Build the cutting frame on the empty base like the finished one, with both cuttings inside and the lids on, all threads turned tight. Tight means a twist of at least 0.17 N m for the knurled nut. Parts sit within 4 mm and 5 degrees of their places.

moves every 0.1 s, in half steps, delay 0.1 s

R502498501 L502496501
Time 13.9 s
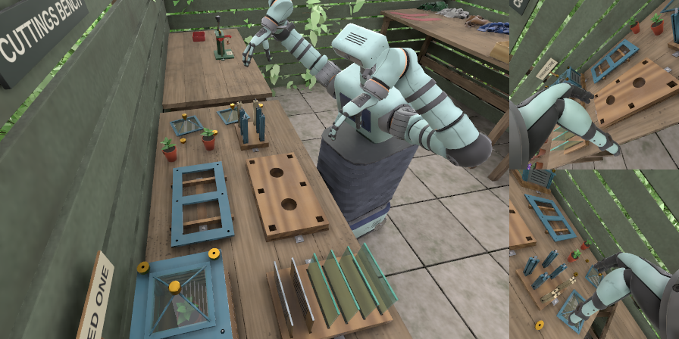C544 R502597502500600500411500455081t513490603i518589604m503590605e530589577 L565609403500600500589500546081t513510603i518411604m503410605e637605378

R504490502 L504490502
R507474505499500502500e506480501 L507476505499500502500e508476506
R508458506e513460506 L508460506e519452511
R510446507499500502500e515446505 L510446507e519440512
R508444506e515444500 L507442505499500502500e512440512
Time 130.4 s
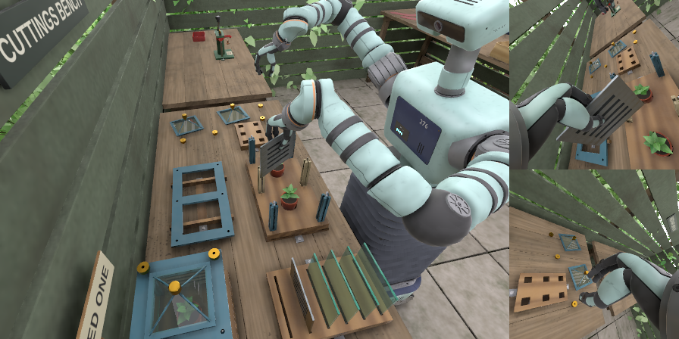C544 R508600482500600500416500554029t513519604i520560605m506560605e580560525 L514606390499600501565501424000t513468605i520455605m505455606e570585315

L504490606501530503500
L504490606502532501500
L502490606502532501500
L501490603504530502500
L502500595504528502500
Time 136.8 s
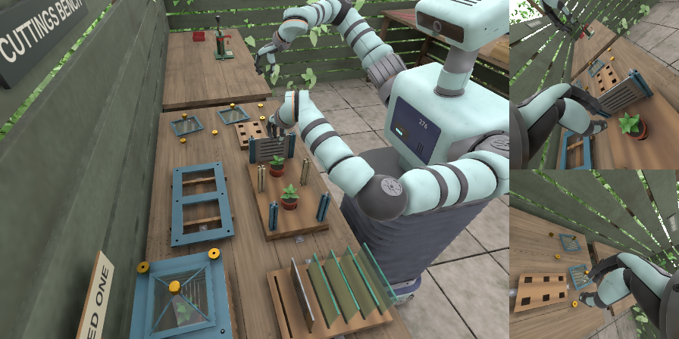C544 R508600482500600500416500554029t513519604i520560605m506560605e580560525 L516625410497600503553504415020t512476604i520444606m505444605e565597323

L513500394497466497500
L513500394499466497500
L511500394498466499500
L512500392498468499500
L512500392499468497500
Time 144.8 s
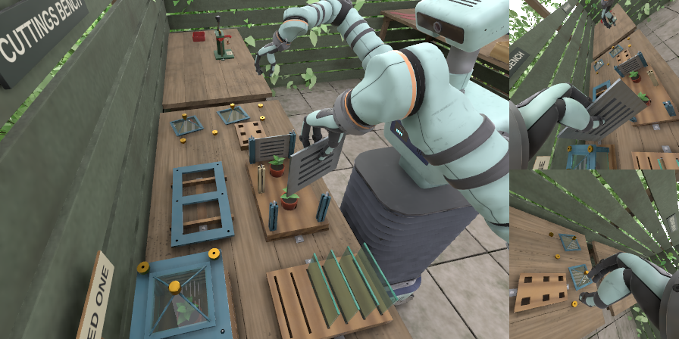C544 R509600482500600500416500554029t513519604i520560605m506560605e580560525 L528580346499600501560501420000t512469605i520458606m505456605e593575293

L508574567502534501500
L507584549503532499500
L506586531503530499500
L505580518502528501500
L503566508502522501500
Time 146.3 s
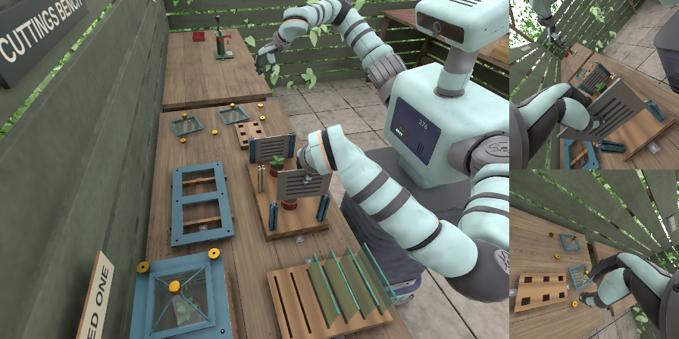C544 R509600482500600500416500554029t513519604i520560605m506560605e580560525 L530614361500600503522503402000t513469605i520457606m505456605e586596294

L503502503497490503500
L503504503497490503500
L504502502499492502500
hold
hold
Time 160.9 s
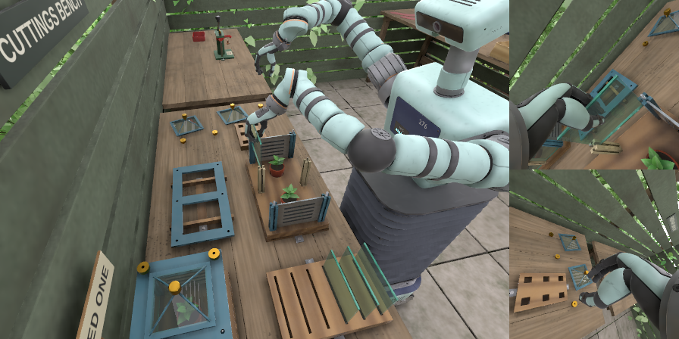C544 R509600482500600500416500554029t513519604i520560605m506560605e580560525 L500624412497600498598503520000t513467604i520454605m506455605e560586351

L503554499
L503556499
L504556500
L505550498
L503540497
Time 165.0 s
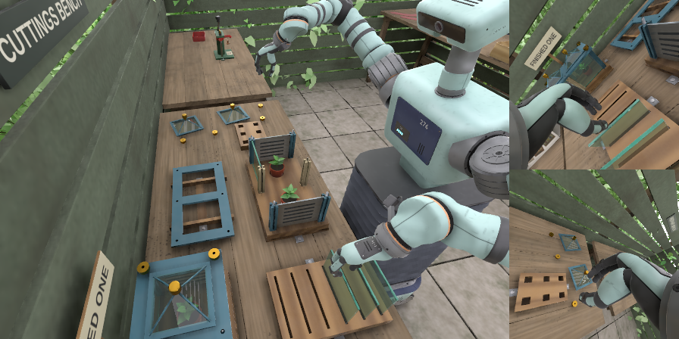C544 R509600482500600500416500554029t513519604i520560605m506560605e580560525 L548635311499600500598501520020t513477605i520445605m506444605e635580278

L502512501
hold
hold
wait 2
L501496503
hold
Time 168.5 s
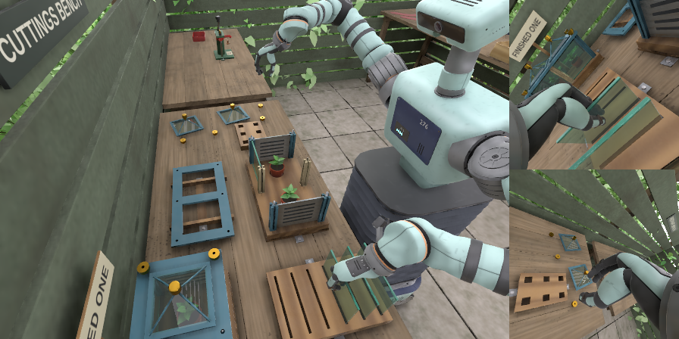C544 R509600482500600500416500554029t513519604i520560605m506560605e580560525 L548652312500600500598500520000t513469605i520457606m505455604e631587277

L502450501
L501436503
L497428507
L490416518
L482408531499500502500
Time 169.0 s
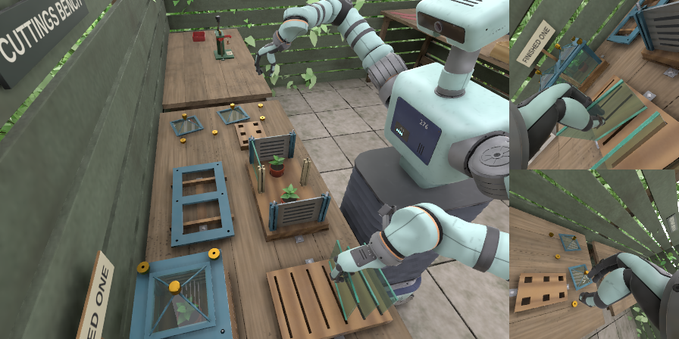C544 R509600482500600500416500554029t513519604i520560605m506560605e580560525 L547637313500600500598500520000t512469605i519457606m505455605e632581278

L470412550
L461422564e417504510
L454436576e401504518
L450450585499500502500e390502528
L448462589
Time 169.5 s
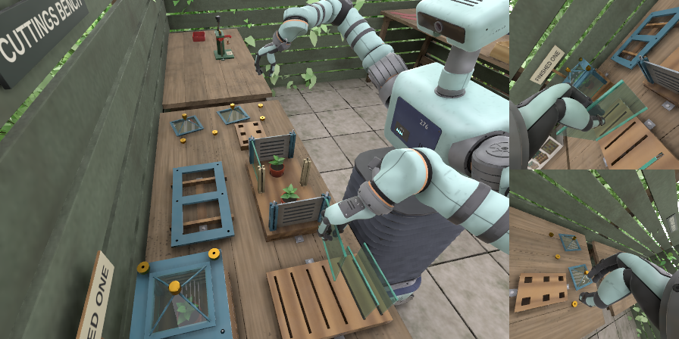C544 R508600482500600500416500554029t513519604i520560605m506560605e580560525 L537616329500600500598500520000t512469605i519457606m505455605e609582282

L448470591501498503500
L445476592
L445480592
L445482592
L448482591500500504500
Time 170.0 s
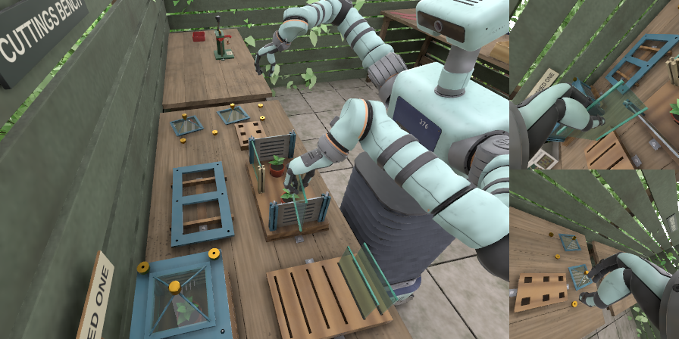C544 R508600482500600500416500554029t513519604i520560605m506560605e580560525 L521610354499600499598501521000t512469605i519457606m505454605e583579300

L451484583
L455492574
L468510554
L481526533
L492530514501500503500
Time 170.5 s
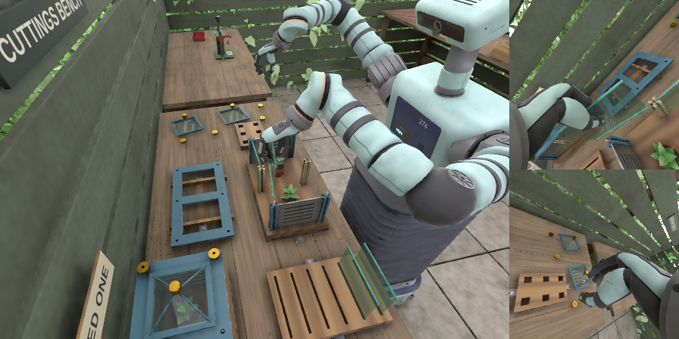C544 R508600483500600500416500554029t513519604i520560605m506560605e580560525 L508611375498600499598502521000t512469605i519457606m505454605e570579316

L499522502
L503510497
L503502497
hold
hold
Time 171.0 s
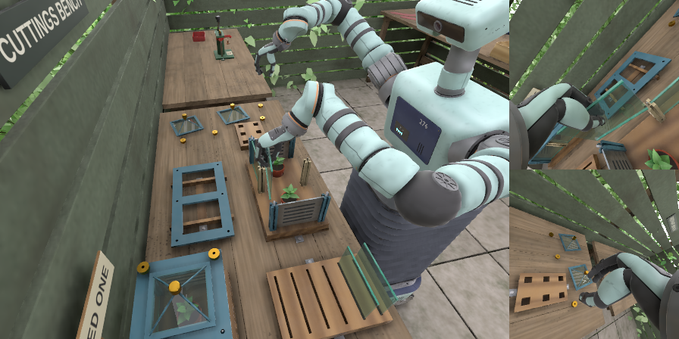C544 R509600482500600500416500554029t513519604i520560605m506560605e580560525 L508614376497600499598503521000t512469605i519457606m505454605e570581317

hold
Lt502492497i500501499m500503498
L503496497
L504496495
hold
hold
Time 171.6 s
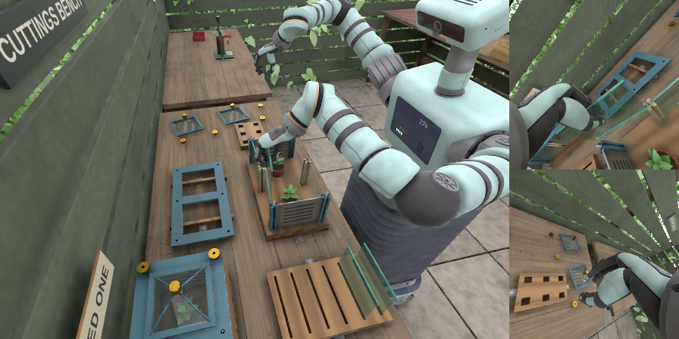C544 R508600482500600500416500554029t513519604i520560605m506560605e580560525 L508614375497600499598503521000t512469604i520457606m505455604e570581316

hold
L503498499502494501500
L501498498503490499500
L501500498503488499500
L502502501503486499500
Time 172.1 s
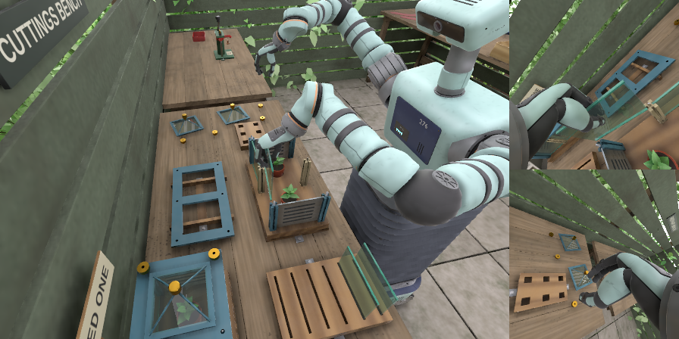C544 R508600482500600500416500554029t513519604i520560605m506560605e580560525 L507615375497600501596502527000t512469604i520457606m505455604e570580317

L502504501503486497500
L503502499504488500500
L503500499502494501500
hold
Lt503491498i500500499
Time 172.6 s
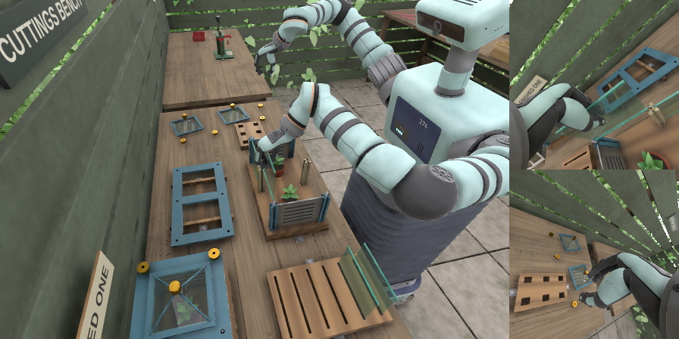C544 R508600482500600500416500554029t513519604i520560605m506560605e580560525 L507616376498600502594501535000t512469604i520457606m505455604e569579319

hold
hold
hold
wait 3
L503498499501500498500
L503502499502502496500
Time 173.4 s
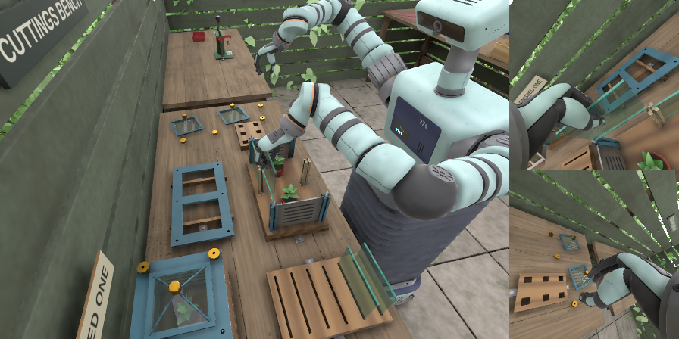C544 R508600482500600500416500554029t513519604i520560605m506560605e580560525 L507616376499600502594500535000t512469605i520457606m505455604e569579319

L503508497502502496500
L503512497
L503512497
L503512499
L503506499
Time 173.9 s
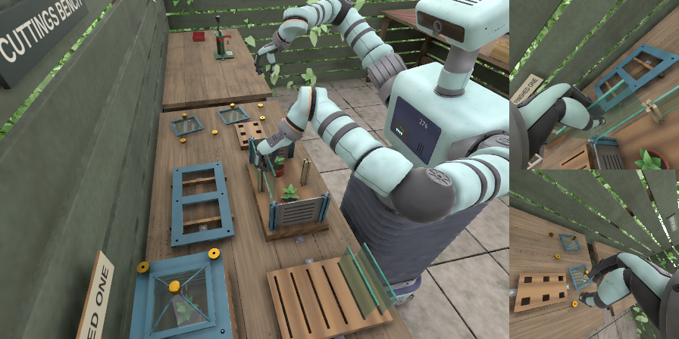C544 R508600482500600500416500554029t513519604i520560605m506560605e580560525 L507619376501600503594498534000t513469605i520457606m505455604e569582318

hold
hold
L503514497
L503534499
L503548499
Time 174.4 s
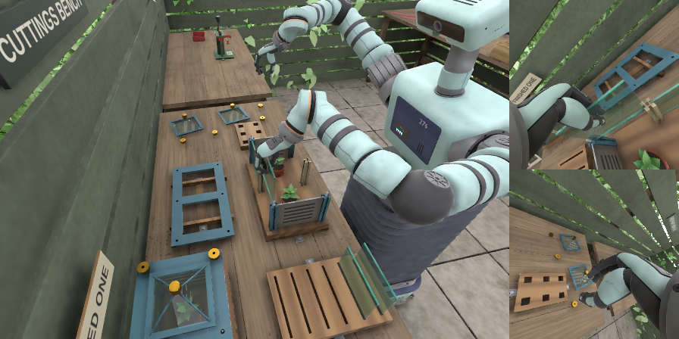C544 R509600482500600500416500554029t513519604i520560605m506560605e580560525 L507623376501600503594498534000t513468605i520457606m505455604e568584318

L503554499
L503558499
L503556499
L504548500
L503540497
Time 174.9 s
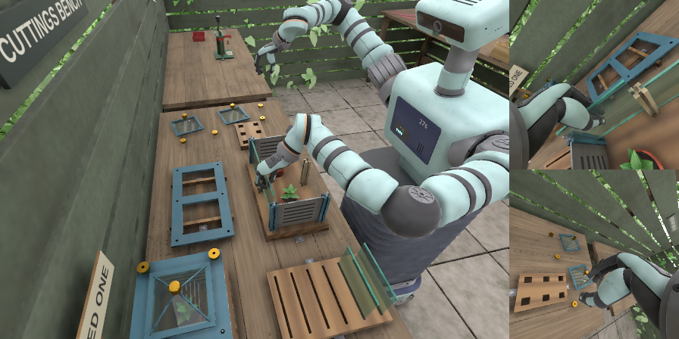C544 R508600482500600500416500554029t513519604i520560605m506560605e580560525 L507639376501600503594498534000t513468605i520457606m505454604e567593317

L503530497
L503518499
L503506499
L503500499
hold
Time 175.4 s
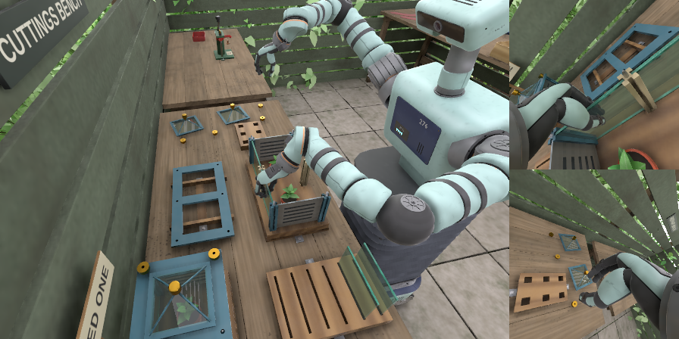C544 R509600482500600500416500554029t513519604i520560605m506560605e580560525 L507645376501600503594498534000t513468605i520457606m505455604e567597317

hold
L503496499t502494498m500502499
Lt501498499i500501500m500501500
L503494499t500501500i500499500m500499500
L503488499t500501500
L503472499t500501500i500497501m500498500
L503452497t500502500i500494501m500497500
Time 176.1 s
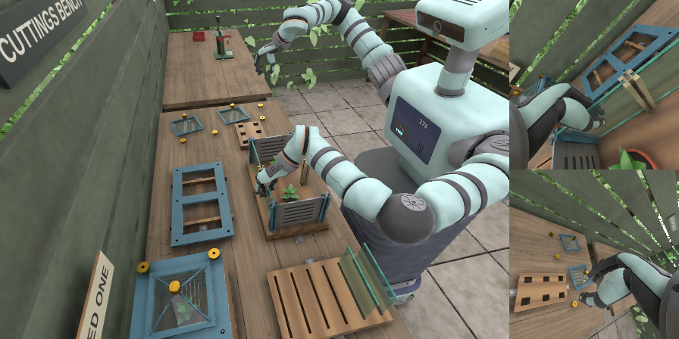C544 R508600482500600500416500554029t513519604i520560605m506560605e580560525 L507643376501600503594498534003t512471605i520457606m505453604e567595317

L503434497t501505499i501491500m500494500
L503424499i499493499m500493501
L503424499i500492499m500496501e500468504
L503430499t500501500i500495499
L501440498
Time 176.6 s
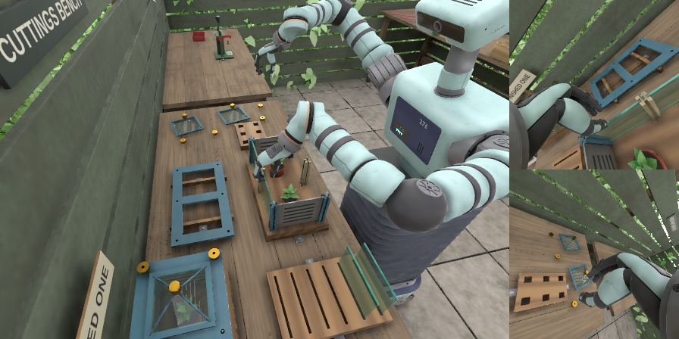C544 R509600482500600500416500554029t513519604i520560605m506560605e580560525 L507624376501600503594498534016t513476604i519447606m505447605e568585318

L502454496
L503474497
hold
L503496499
hold
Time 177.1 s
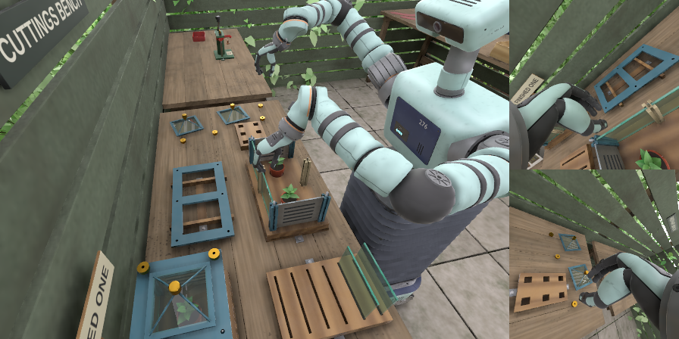C544 R509600482500600500416500554029t513519604i520560605m506560605e580560525 L507618376501600503594498534017t513475604i520446605m505447605e569581318

B500500501
B497497510
B493492527
B489488543
B485485554
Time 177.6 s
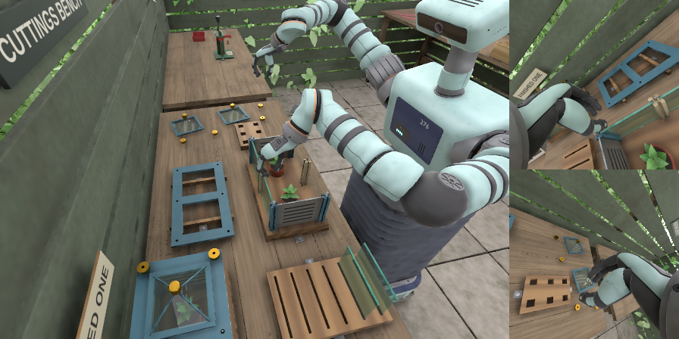C544 R505600475500600500412500547029t513519604i520560605m506560605e574560524 L512618369501600503591498541017t513475604i520446605m505447605e578581316

B484483559
B485484556
B488487547
B492491531
B497496513
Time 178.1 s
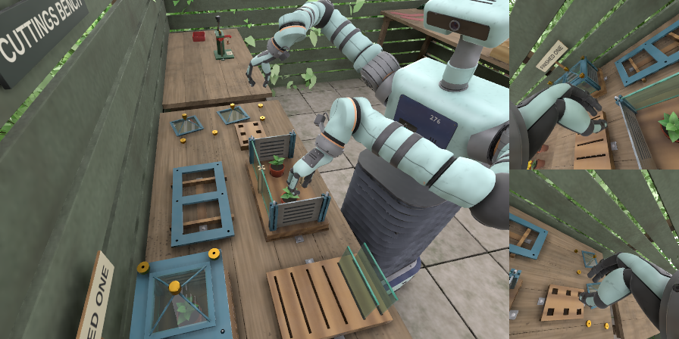C544 R502600458500600500405500530029t513519604i520560605m506560605e559560517 L529618354500600503582498558017t513475604i520446605m505447605e602582315

hold
hold
hold
hold
hold
